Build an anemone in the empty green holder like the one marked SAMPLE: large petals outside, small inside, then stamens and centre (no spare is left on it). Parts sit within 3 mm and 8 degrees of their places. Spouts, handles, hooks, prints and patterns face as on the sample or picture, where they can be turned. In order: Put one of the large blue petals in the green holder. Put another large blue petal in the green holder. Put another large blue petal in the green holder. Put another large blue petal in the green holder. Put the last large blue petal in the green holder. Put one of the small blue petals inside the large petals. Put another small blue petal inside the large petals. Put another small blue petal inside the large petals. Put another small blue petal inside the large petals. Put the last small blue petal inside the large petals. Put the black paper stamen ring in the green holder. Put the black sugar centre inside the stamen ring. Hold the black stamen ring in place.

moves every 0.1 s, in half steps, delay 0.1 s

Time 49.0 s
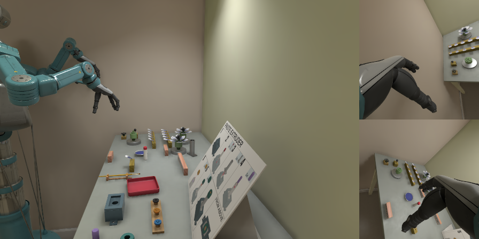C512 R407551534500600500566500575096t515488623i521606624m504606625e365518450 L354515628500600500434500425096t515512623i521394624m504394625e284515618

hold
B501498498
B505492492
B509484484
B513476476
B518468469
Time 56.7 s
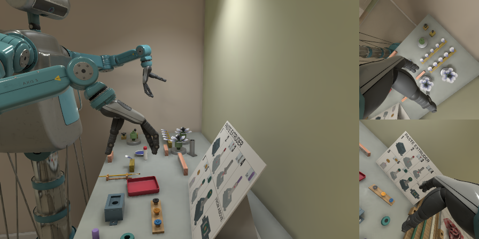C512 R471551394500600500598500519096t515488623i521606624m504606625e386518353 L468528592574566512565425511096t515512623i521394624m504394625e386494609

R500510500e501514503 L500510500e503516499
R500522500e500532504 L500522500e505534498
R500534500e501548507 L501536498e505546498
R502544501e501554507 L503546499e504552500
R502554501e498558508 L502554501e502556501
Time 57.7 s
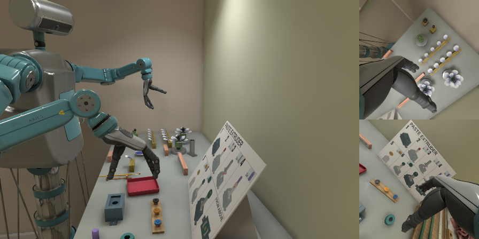C512 R471570394500600500598500519096t515488623i521606624m504606625e386538355 L468547591574566512565425511096t515512623i521394624m504394625e387514609

R500542500e502550505 L500542500e505548503
R500542500e502550505 L500542500e505548503
R500542500e502550505 L500542500e505548503
R500542500e502550505 L499542502e505548503
R498542499e502550505 L499542502e505548503
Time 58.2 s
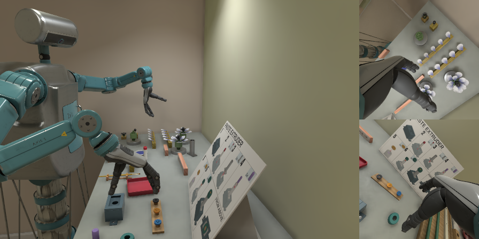C512 R471581394500600500598500518096t515488623i521606624m504606625e386552357 L468559591574566512565425511096t515512623i521394624m504394625e388527610

R498538499e502550505 L500538500e505548503
R500526500e504546504 L500526500e508542502
R500512500e504528504 L498512499e506526501
hold
hold
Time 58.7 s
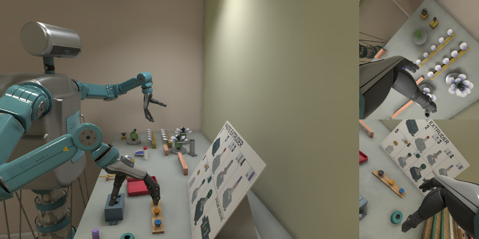C512 R471588394500600500598500518096t515488623i521606624m504606625e387564358 L468565592574566512565425511096t515512623i521394624m504394625e389538611

hold
hold
Lt503500500i500501500m500501500
Lt502491501m500515501
Lt501482503i501511503m500517501
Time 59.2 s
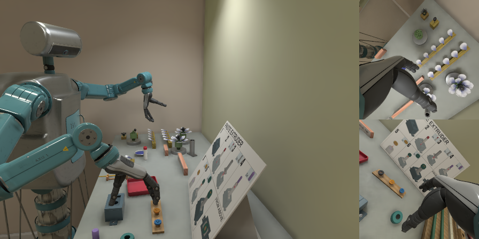C512 R471588394500600500598500519096t515488623i521606624m504606625e387564358 L468566592574566512565425511096t517512623i521395624m504394625e389538610

Lt499468503i500514503m499514502
Lt499470502i500514503m499517499
Lt501470499i500508501m500516498
Lt503471495i500506500m501516497
Lt503475495m501516496
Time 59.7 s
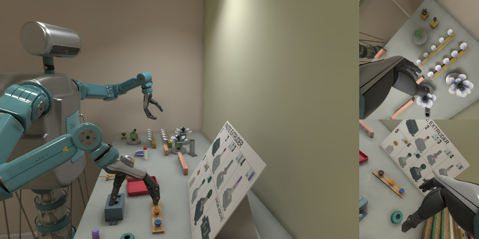C512 R471588394500600500598500519096t515488623i521606624m504606625e387564358 L468566591574566512565425511040t517472626i521411628m504422625e389538610

Lt502484496i500504500m501515495
Li500505499m500515494
Lm500514493
Li500504499m500513492
Li500505499m501513492
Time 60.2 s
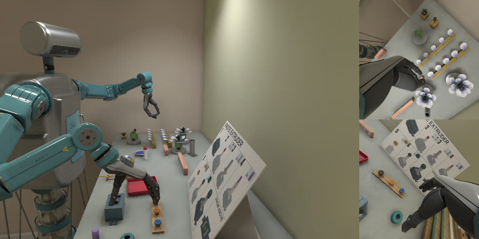C512 R471588394500600500598500519096t515488623i521606624m504606625e387564358 L468566591574566512565425511005t519452621i521419627m504445617e389538610

Lm501512491
Lm500511490
Lm500510490
L499500502m500509489
Lm500508489
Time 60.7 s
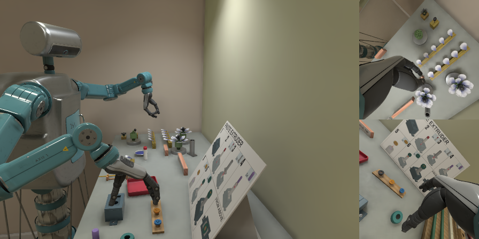C512 R471588394500600500598500519096t515488623i521606624m504606625e387564358 L468566592574566512565425511000t520452621i521423626m505462603e389538610

Lm500507489
Lm501504491
Lm501502492
Lm500501497
L503500499m500501497
L506508501m500501497
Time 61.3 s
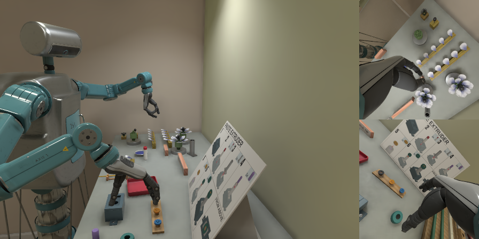C512 R471588394500600500598500519096t515488623i521606624m504606625e387564358 L467566592574566512565425511000t520452621i521423626m506469590e389538611

L511522501500502500500
L513542500m500501497
L518560500498502499500m500501497
L519572498498504499500
L518578500
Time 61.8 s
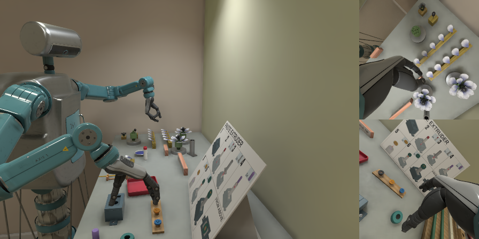C512 R471588394500600500598500519096t515488623i521606624m504606625e387564358 L471574592574566511565425510000t520452621i521423626m505469589e389541610

L515578501500502500500m500500498
L511574501500502500500m500500498
L507560499m500500498
L503542499m500500498
L500522500m500500498
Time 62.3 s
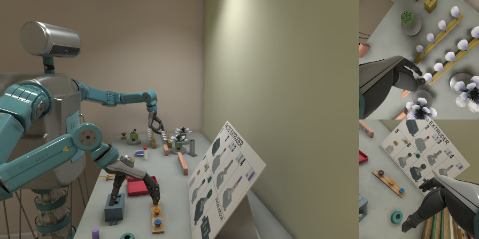C512 R471588394500600500598500519096t515488623i521606624m504606625e387564358 L474593592575566509565425509000t520452621i521423626m505469587e389548608

L500508500m500500498
Lm500500498
Lm500500498
Lm500500498
Lm500500498
Lm500500498
L500504500m500500498
L500510500m501500498
